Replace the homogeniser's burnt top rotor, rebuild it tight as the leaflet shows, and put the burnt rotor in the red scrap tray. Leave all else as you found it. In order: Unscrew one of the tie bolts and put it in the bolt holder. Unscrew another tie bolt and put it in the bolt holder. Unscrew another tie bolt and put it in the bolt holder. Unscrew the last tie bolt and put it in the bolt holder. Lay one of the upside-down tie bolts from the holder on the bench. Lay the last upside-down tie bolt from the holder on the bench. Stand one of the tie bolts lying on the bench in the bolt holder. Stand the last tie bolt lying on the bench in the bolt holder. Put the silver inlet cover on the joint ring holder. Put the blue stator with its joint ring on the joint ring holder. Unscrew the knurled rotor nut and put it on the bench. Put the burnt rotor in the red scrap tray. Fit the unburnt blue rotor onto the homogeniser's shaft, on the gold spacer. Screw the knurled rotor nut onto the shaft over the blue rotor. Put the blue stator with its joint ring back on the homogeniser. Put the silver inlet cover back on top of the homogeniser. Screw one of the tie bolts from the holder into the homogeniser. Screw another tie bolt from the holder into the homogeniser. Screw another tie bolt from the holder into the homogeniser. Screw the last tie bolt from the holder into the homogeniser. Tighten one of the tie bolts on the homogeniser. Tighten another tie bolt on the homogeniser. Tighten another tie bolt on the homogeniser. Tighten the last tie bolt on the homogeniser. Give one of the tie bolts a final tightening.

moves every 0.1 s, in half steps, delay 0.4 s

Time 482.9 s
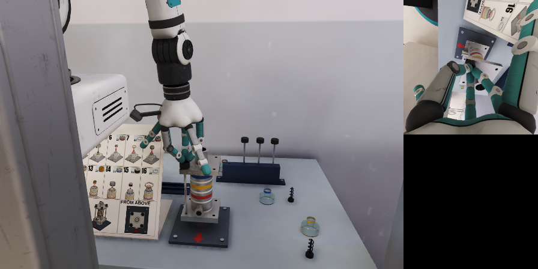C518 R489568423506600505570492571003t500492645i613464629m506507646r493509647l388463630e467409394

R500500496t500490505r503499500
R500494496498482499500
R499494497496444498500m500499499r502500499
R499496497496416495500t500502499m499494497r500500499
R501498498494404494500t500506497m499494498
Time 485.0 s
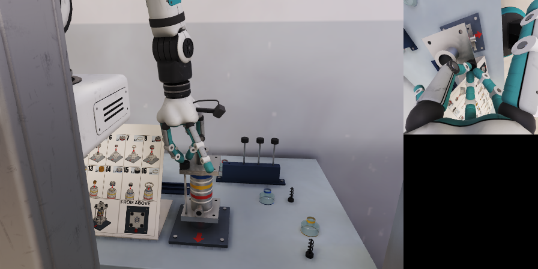C518 R489568423506600504405507469006t500490646i613464629m507509647r493508647l388463630e466409393

R504516500506588506500r501504501
R505516498506600506500m498502502r502505502
R505516498506602506500m498503502r502506502
R504516500506602506500t500499501
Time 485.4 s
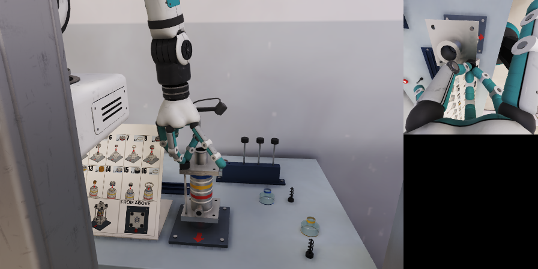C518 R488568423507600505409508460003t500490646i613464629m507506645r493505645l388463630e467409394

R505516498506602506500m499504503r503506503
R504516497506602506500
R502516496506602506500m498505503r502506502
R502518496504602505500t500498501m498506503r501506502
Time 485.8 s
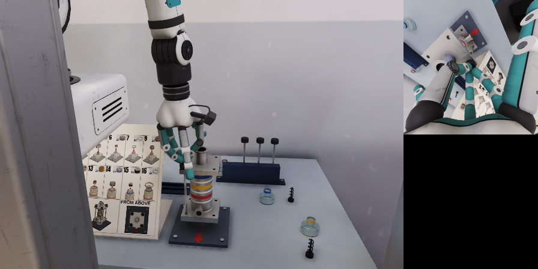C518 R489568423506600505405504531003t500491646i613464629m507506645r493506645l388463630e467409394

R501518498504602505500t500497502m498507503
R501518498506602506500m498508503
R501518498506602506500t500496502
R501516498506602506500m498508503r501502500
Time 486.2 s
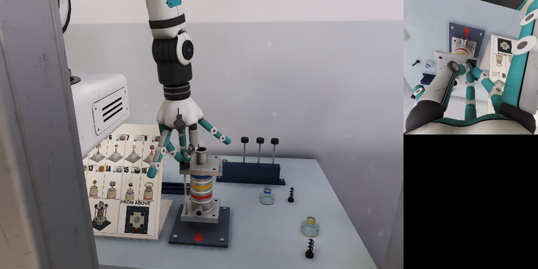C518 R489568423506600505450499587002t500491646i613464629m507506646r494508646l388463630e467409394

R501516498506602506500t500495503m499508503r500501500
R501516498506602506500t500494503m499509503
R501516498504584505500r501500500
R501516498502546501500t500493504r501500500
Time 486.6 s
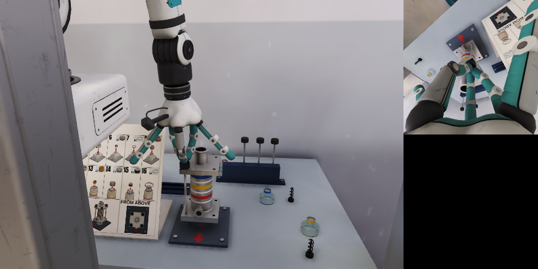C518 R489568423506600505512494599002t500492645i613464629m506506646r494508647l388463630e467409394

Rt500492504m500509503
Rm500509504
Rt500491505m500509504
R501510498m500510504
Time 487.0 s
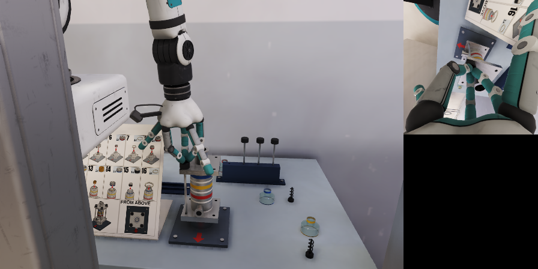C518 R489569423506600505570492571003t500492645i613464629m506507646r493508646l388463630e467410394

R501500498t500490505r502500500
R501494498498482499500r501500500
R499494497496444498500t500491504m500502500
R499498497495414497500t500497501m500495498
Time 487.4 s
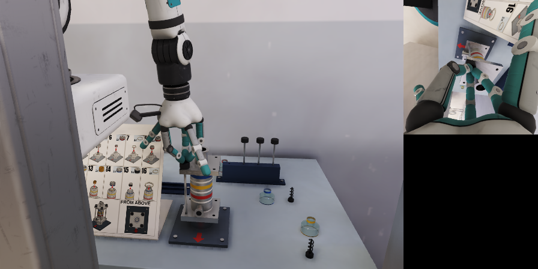C518 R489568423507600505570492571003t500492645i613464629m506507646r493509646l388463630e467409394

R501498498493404496500t500505498m500493497
R501498498494402494500t500506497m500494498
R501500498494400494500t500505498
R501500498494400494500m499498499
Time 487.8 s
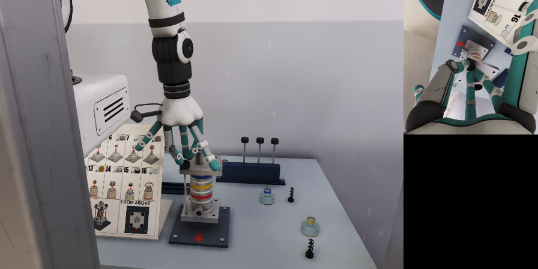C518 R489568423506600505540493591013t500483650i613464629m506514649r493509647l388463630e466409393

R501500498493402496500t500501499
R499498497493402496500
R499498497496402495500
R501500498496400495500
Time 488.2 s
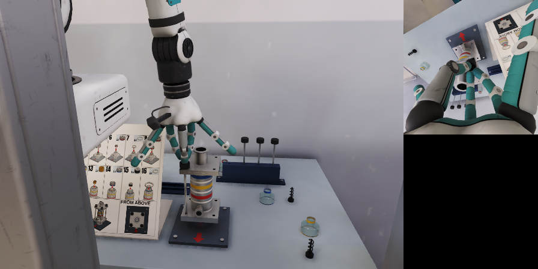C518 R489568423507600505469498595007t500489647i613464629m507509647r493508647l388463630e466409393

R501500498494400494500
R501500498494402494500
R501498498494402494500
R501498498493400496500
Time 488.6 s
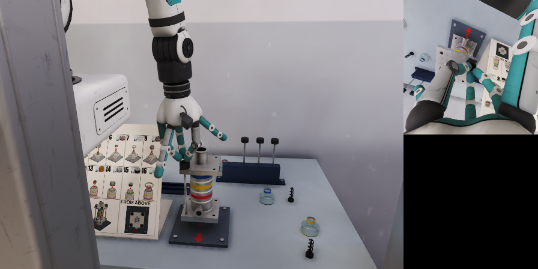C518 R489568423506600505413503550006t500489646i613464629m507509647r493508647l388463630e466409393

R499500497493400496500
R499506497496420495500
R499516497499458497500
R501520498502506501500
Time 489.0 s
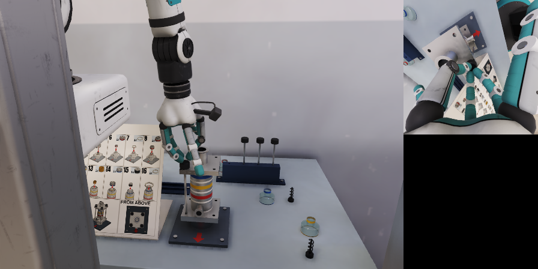C518 R489567423506600505403507478006t500489646i613464629m507509647r493508647l388463630e466409393

R502518501504556502500
R505516503505590503500r502504502
R505516503506600506500m499503502
R506516501506602506500m499504503
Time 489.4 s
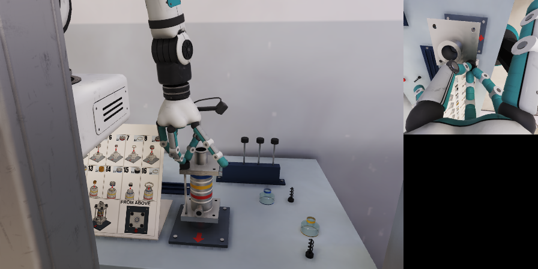C518 R489569422506600505415508448003t500489646i613464629m507506645r493506645l388463630e467409394

R507516499506602506500t500500501r502505503
R505516498506602506500m498504503r502505503
R505516498506602506500m498505503r502506502
R504518497506602506500m498506503
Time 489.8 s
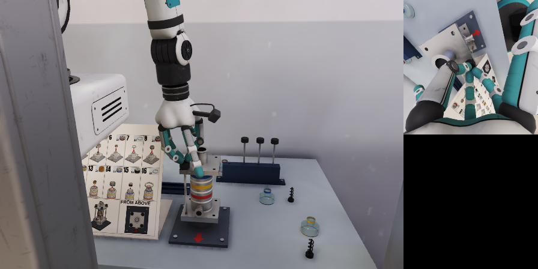C518 R488569423506600505401505513003t500490646i613464629m507506645r493506645l388463630e467410394

R504518497507602504500r501506502
R504518497504602505500t500498501m498507503r501503501
R504518497506602506500r500501500
R502518496506602506500t500497502m498507503r500500499
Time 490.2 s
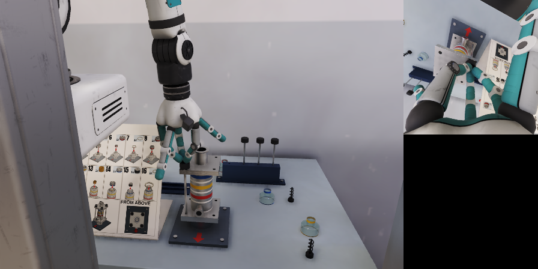C518 R489568423506600505428501570002t500491646i613464629m507506646r494507646l388463630e467409394

R502518496506604506500m498508503
R502518496504602505500t500496503r501499500
R504516497504602505500t500495503
R504516497504584505500t500494503
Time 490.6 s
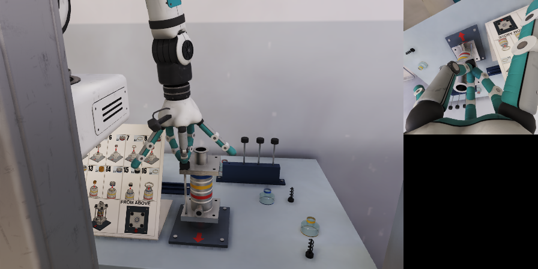C518 R489568423506600505493495600003t500492646i613464629m507507646r493509647l388463630e467409394

R502518496503546504500t500493503
Rt500493503m498507502r502499499
Rt500492503
Rm499508503
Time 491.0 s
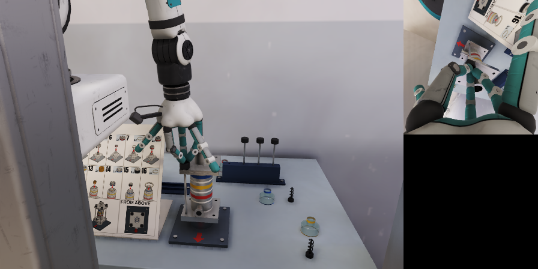C518 R489569423506600505566492575003t500493646i613464629m506508647r493509647l388463630e467410394

R500510496t500492504m499508503r503499500
R500500496t500492505
R500494496498484499500t500491505
R500494496495446497500m500499499r502500499
R499498497494414494500t500498501m500495498r500500499
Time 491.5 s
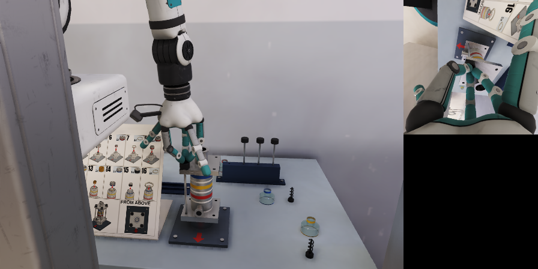C518 R489569423506600506570492571003t500491645i613464629m506507646r493508646l388463630e467409394

R501498498494402494500t500505498m500494498r500501500
R501498498493402496500t500506497m499496498
R501500498493402496500
R501500498496400495500
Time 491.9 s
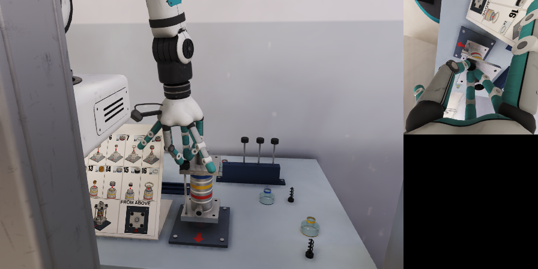C518 R489568423506600505549493587011t500483650i613464629m507514649r494507646l388463630e466409393

R499500497496400495500
R499498497494402494500
R501500498494402494500
R500500500494400494500
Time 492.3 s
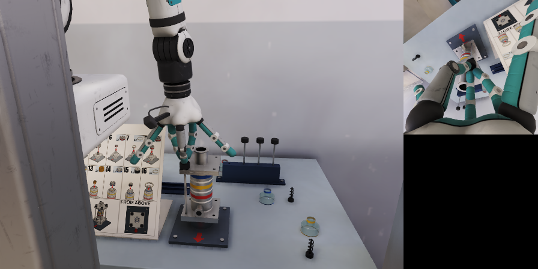C518 R489568423506600504487496599006t500489647i613464629m507510648r493508647l388463630e466409393

R501500498494400494500
R501498498493402496500
R501498498493402496500
R501500498494400494500
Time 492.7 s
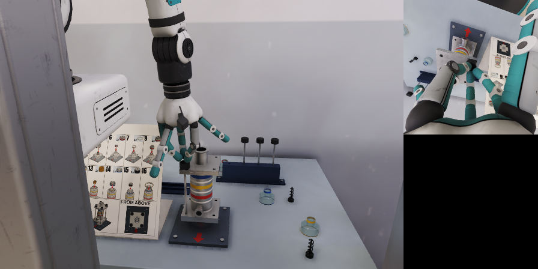C518 R489568423506600505418502558006t500489647i613464629m507509647r493508647l388463630e466409393

R499500497496400495500
R499504497496420495500
R501516498496458498500
R501520498500506500500
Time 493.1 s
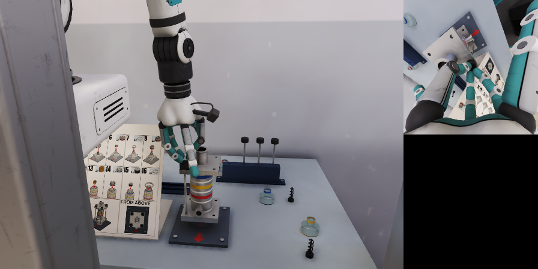C518 R489568423506600504400506497006t500489647i613464629m507509647r493508647l388463630e466409393

R502518501505556503500
R504518502507590504500r501503501
R504516502506602506500t500501500r501504502
R504516500506602506500m499502502
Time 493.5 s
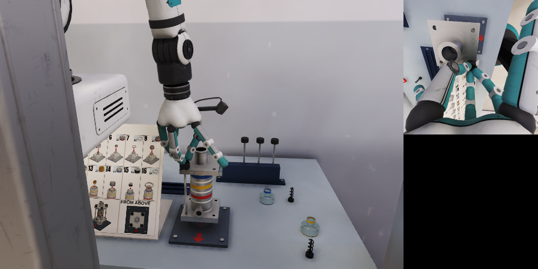C518 R489569422506600504417507445004t500489647i613464629m507507646r493506646l388463630e467409394

R504516500506602506500r502505502
R503518499506602506500m499502502
R503518499506602506500
R504518497506602506500r501505502
